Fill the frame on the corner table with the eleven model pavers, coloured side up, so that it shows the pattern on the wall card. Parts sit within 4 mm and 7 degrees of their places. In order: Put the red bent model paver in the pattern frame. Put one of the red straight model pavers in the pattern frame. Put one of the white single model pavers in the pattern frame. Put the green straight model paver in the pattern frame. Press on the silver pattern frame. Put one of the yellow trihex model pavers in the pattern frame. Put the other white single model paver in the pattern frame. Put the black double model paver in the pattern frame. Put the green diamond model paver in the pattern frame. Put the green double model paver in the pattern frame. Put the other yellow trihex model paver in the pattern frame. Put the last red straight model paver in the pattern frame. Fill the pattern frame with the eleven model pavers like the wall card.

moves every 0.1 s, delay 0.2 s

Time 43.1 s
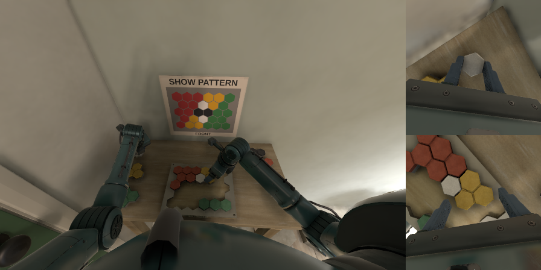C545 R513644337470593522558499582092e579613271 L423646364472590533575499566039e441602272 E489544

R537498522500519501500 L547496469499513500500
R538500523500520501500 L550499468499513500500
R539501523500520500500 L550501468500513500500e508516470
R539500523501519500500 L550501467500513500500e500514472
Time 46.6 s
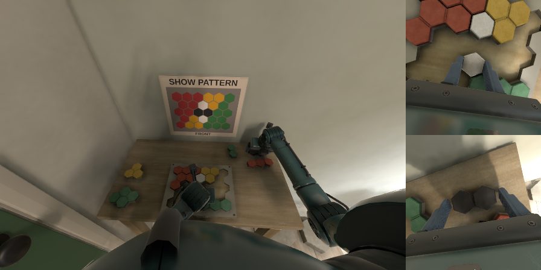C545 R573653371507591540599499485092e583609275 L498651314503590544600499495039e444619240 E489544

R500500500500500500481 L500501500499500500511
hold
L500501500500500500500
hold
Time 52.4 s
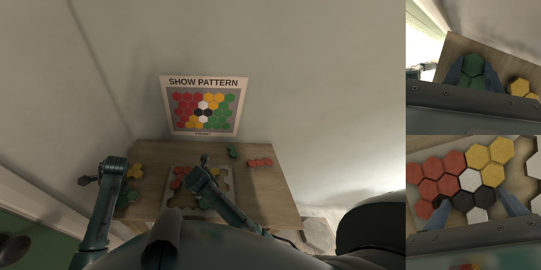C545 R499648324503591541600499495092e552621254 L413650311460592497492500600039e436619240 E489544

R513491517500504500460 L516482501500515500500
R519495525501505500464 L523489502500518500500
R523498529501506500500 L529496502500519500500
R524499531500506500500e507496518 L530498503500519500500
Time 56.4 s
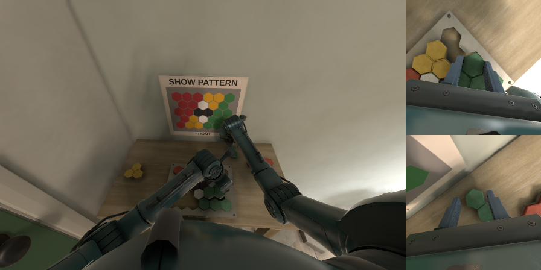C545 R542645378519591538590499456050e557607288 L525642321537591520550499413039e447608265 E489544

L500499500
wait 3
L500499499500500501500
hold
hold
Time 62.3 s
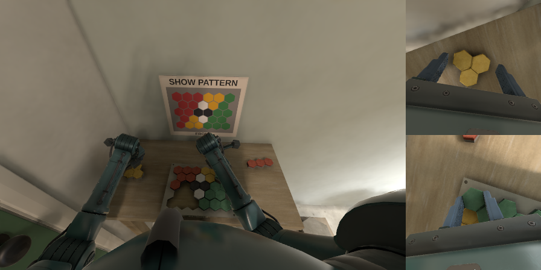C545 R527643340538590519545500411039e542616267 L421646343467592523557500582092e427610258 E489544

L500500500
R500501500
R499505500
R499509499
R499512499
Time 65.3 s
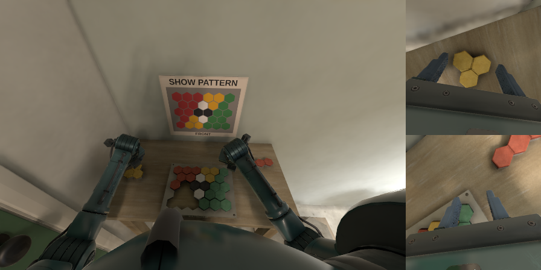C545 R538642344516591539593499463050e567618263 L421646343467592523557500582092e428610259 E489544

R511500504500479500500
R511500504500480501500
R512500504500480501500
R512500505500480500500
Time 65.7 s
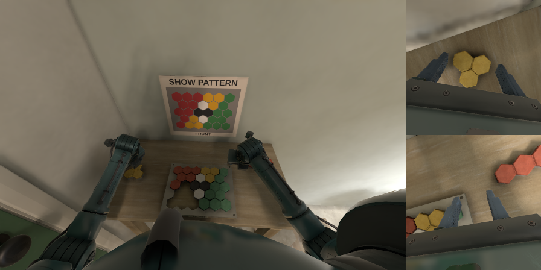C545 R542642346504591542600499492050e578616262 L421646343467592523557500582092e428610259 E489544

R512500504500480500500
R511500504500480500500
R511500504499480500500
R511500505499479500500
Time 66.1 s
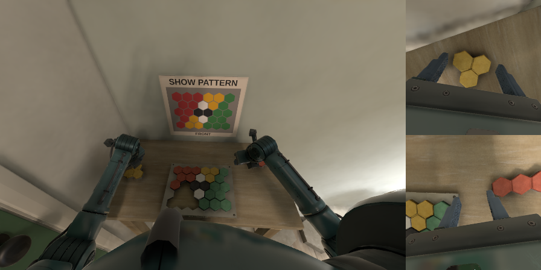C545 R547642347492591541598500521050e588612262 L421646343467592523557500582092e428610259 E489544

R511500505500479500500
R511500504500479500500
R512500504500480500500
R512500505500480500500
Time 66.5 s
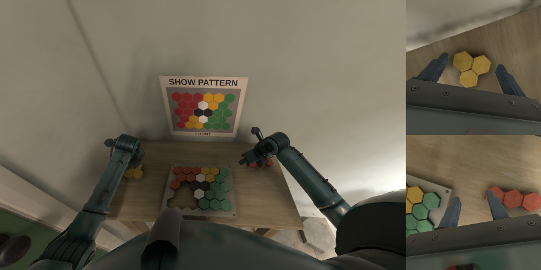C545 R552642349480591536587500549050e597607264 L421646343467592523557500582092e428610259 E489544

R511500505500480500500
R511501504500479499500
R511502504500479499500
R510504504500480500500
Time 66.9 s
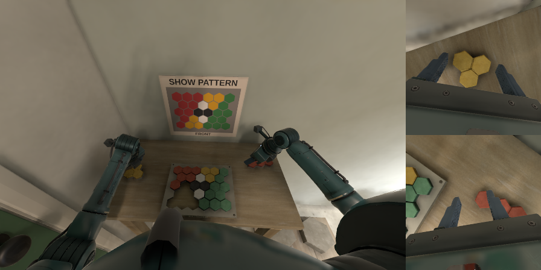C545 R557642351471591528570500572050e602602267 L421646343467592523557500582092e428610259 E489544

R508507503500483500500
R505510502500486500500
R502507501500492500500
hold
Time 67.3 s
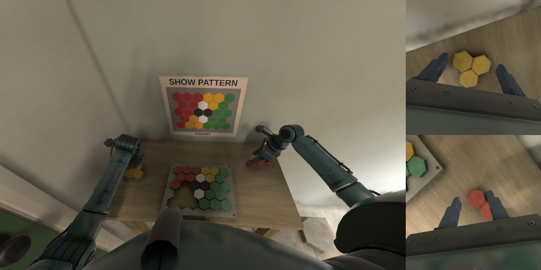C545 R561644353464592519547500588050e604598271 L421646343467592523557500582092e428610259 E489544

hold
R500500500
B499500501
B499498511
B499496528
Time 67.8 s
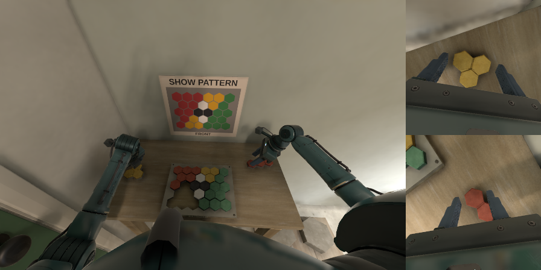C545 R562645353463592516541500591050e604598272 L421646343467592523557500582092e428610259 E489544

B498494544
B498493548
B498494539
B499497520
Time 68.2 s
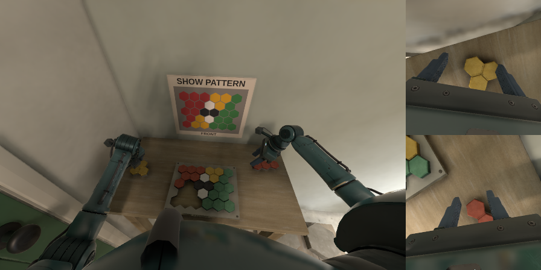C545 R561645353463592516541500591050e604598272 L421646343467592523557500582092e428610258 E489544

hold
hold
hold
hold
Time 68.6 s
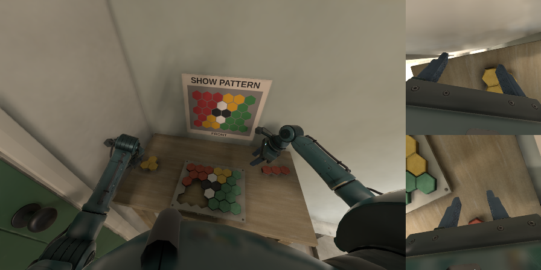C545 R562645353463592516541500591050e604598272 L421646343467592523557500582092e428610259 E489544

hold
L514500511500504500500
L529500522501508501500
L537499528501510501500
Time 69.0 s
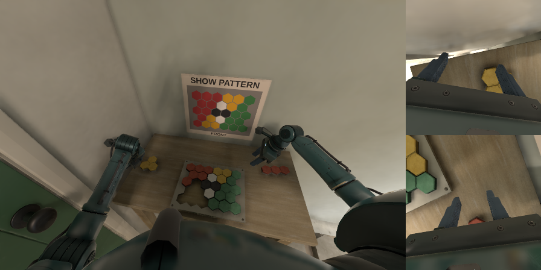C545 R562645353463592516541500591050e604598272 L421646343467592523557500582092e428610259 E489544

L535500525501509501500
L522504516501506500500
L508509506
L500512501
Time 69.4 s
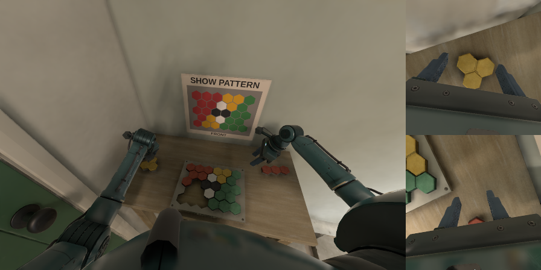C545 R562645353463592516541500591050e604598272 L435646354469591528567500574092e434606266 E489544

L500512500
L500511499
L500509500
L499506500
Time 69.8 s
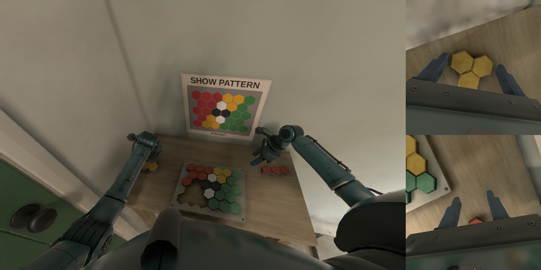C545 R562645353463592516541500591050e604598272 L436651354470591528568500574092e436606267 E489544

hold
L500501500
L500500500500500500481
hold
L500500500
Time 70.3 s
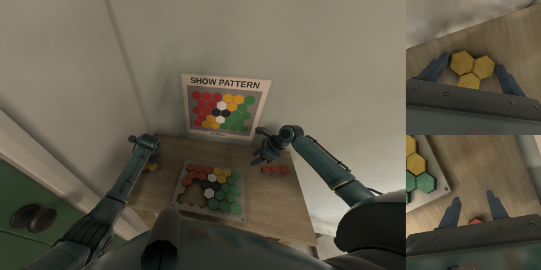C545 R562645353463592516541500591050e604598272 L436653354470591528568499574092e436607266 E489544

hold
hold
hold
L500498500500500500490
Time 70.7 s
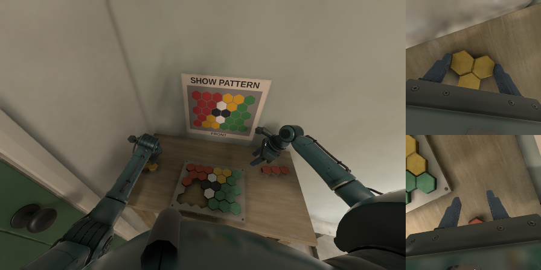C545 R562645353463592516541500591050e604598272 L436653354470591528568499574081e436607266 E489544

L500488500
L500476500500501500500
L503472498500505500500
L507476495500510500500
L513484491500515500500
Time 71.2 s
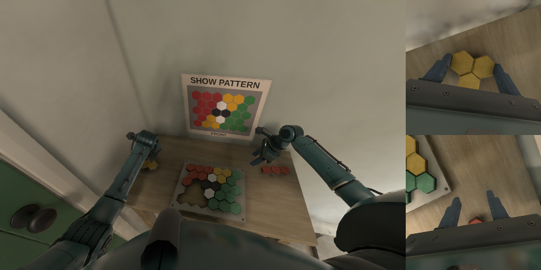C545 R562645353463592516541500591050e604598272 L436647354470591529569500573081e436606266 E489544

L519491488500519500500
L522496485500520501500e490508485
L522499485500520500500
L522500485500520500500
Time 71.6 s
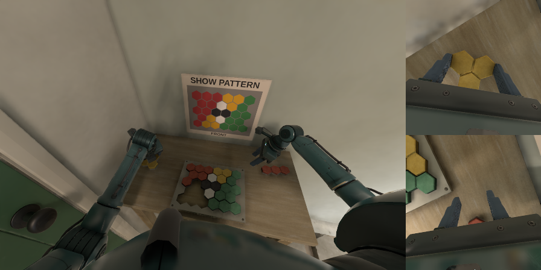C545 R562645353463592516541500591050e604598272 L442641350477591535583499555081e433608263 E489544

L523500485500520500500
L523500485499519500500
L523500485499520500500
L523500484500520500500
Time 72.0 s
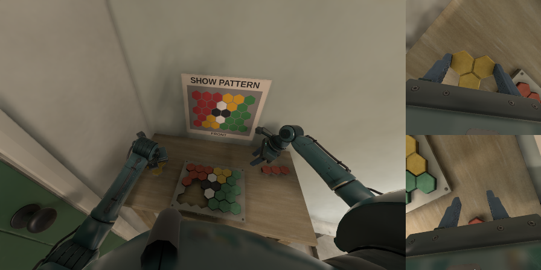C545 R562645353463592516541500591050e604598272 L451641344488591540596500529081e430611257 E489544

L523500484500520500500
L523500485500520500500
L522500485500520500500
L523499485500520500500
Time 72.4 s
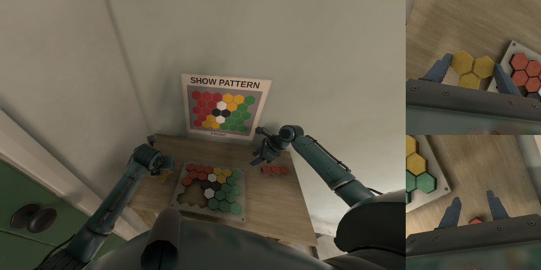C545 R562645353463592516541500591050e604598272 L461641337500591542600500501081e427613252 E489544

L523499485500520500500
L522500485499520500500
L522500484499520500500
L523500485500519500500
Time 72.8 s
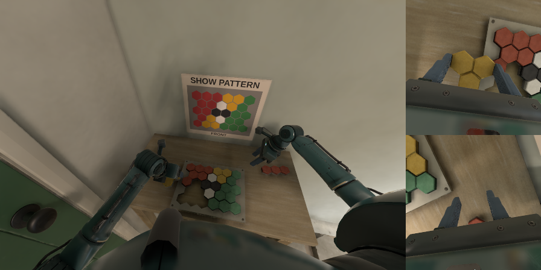C545 R562645353463592516541500591050e604598272 L470641331512591541596500472081e424613250 E489544

L523499485500520500500
L523500484500520500500
L522499485500520500500
L522499485500520500500
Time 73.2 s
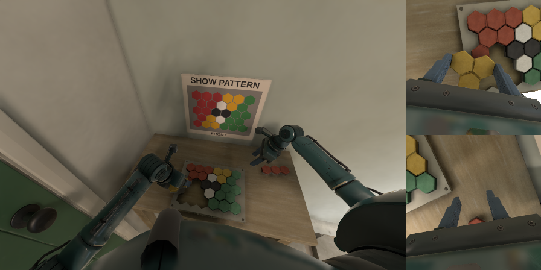C545 R562645353463592516541500591050e604598272 L480641325523591535584500446081e423613249 E489544

L523499485499520500500
L523500485499520500500
L523500484500520499500
L522501484500520499500
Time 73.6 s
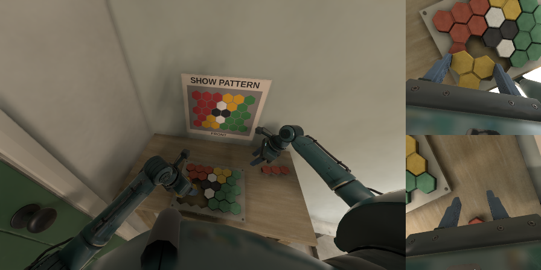C545 R562645353463592516541500591050e604598272 L489641318532591527565500424081e422612251 E489544

L520502486500519500500
L516504490500517500500
L510506494500513500500
L504504497500508500500
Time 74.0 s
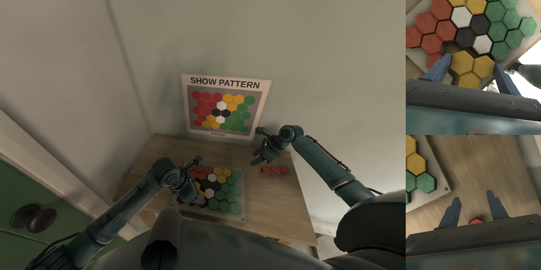C545 R562645353463592516541500591050e604598272 L498642312539591517541500409081e423611253 E489544

L501501499
hold
hold
hold
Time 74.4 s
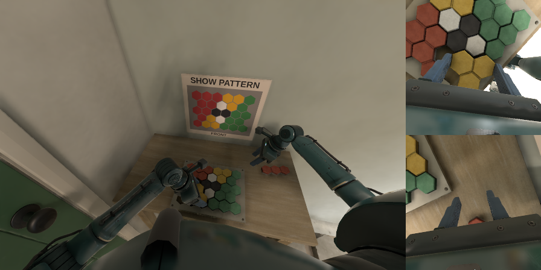C545 R562645353463592516541500591050e604598272 L500643311540591513532500405081e424611255 E489544

hold
hold
L500499501
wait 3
R514500491500504499500 L501499499
R529500483500508499500 L502499499500499500500
